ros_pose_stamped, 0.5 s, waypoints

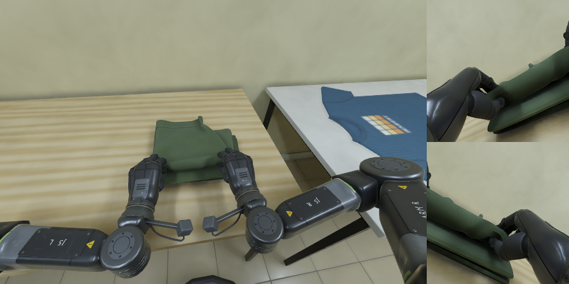R 464 -98 60, 74 12 -66, 67 0 75, 0, tips 24 47 121, 23 65 127, 4 58 125, -12 53 122, -28 55 110. L 465 81 59, 74 -14 -66, -67 -2 -75, 2, tips 17 -45 121, 20 -62 126, 4 -60 126, -12 -54 120, -28 -55 109. Base. Head -9 36. Camera 165 -13 461, 69 -12 -71, -15 -99 3
right_pose: {position: {x: 0.4640, y: -0.0981, z: 0.0596}, orientation: {x: 0.629, y: 0.660, z: 0.327, w: 0.250}}
right_gripper: {position: 0.0000}
right_thumb: {thumb_x: 0.0236, thumb_y: 0.0467, thumb_z: 0.1206}
right_index: {index_x: 0.0228, index_y: 0.0648, index_z: 0.1266}
right_middle: {middle_x: 0.0043, middle_y: 0.0580, middle_z: 0.1254}
right_ring: {ring_x: -0.0124, ring_y: 0.0533, ring_z: 0.1221}
right_little: {little_x: -0.0279, little_y: 0.0549, little_z: 0.1096}
left_pose: {position: {x: 0.4645, y: 0.0810, z: 0.0592}, orientation: {x: -0.629, y: 0.658, z: -0.335, w: 0.242}}
left_gripper: {position: 0.0016}
left_thumb: {thumb_x: 0.0174, thumb_y: -0.0446, thumb_z: 0.1213}
left_index: {index_x: 0.0195, index_y: -0.0622, index_z: 0.1264}
left_middle: {middle_x: 0.0040, middle_y: -0.0602, middle_z: 0.1256}
left_ring: {ring_x: -0.0120, ring_y: -0.0543, ring_z: 0.1203}
left_little: {little_x: -0.0278, little_y: -0.0551, little_z: 0.1091}
base: {forward: 0.0000, left: 0.0000, turn_left: 0.000}
head: {pan: -0.151, tilt: 0.621}

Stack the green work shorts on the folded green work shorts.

right_pose: {position: {x: 0.4614, y: -0.0980, z: 0.0572}, orientation: {x: 0.628, y: 0.659, z: 0.328, w: 0.251}}
right_thumb: {thumb_x: 0.0214, thumb_y: 0.0765, thumb_z: 0.1016}
right_index: {index_x: 0.0194, index_y: 0.0353, index_z: 0.1141}
right_middle: {middle_x: 0.0042, middle_y: 0.0460, middle_z: 0.1192}
right_ring: {ring_x: -0.0123, ring_y: 0.0531, ring_z: 0.1217}
right_little: {little_x: -0.0277, little_y: 0.0558, little_z: 0.1096}
left_pose: {position: {x: 0.4619, y: 0.0816, z: 0.0569}, orientation: {x: -0.630, y: 0.658, z: -0.335, w: 0.242}}
left_gripper: {position: 0.0000}
left_thumb: {thumb_x: 0.0208, thumb_y: -0.0767, thumb_z: 0.1015}
left_index: {index_x: 0.0196, index_y: -0.0355, index_z: 0.1145}
left_middle: {middle_x: 0.0050, middle_y: -0.0469, middle_z: 0.1190}
left_ring: {ring_x: -0.0117, ring_y: -0.0518, ring_z: 0.1191}
base: {forward: 0.0000, left: -0.0007, turn_left: 0.000}
head: {pan: -0.149, tilt: 0.621}
